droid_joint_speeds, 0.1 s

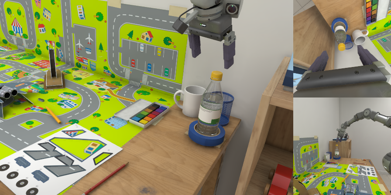R joints 29 53 2 61 6 45 -17, 670 -322 273, 36 -8 -93, 26 97 1, 94. Torso joints 153. Camera -14 -534 483, 77 46 -44, 53 -84 6

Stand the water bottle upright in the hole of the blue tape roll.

[0.01, -0.23, 0.01, 0.33, 0.01, -0.09, -0.01, 0.00, 0.000]
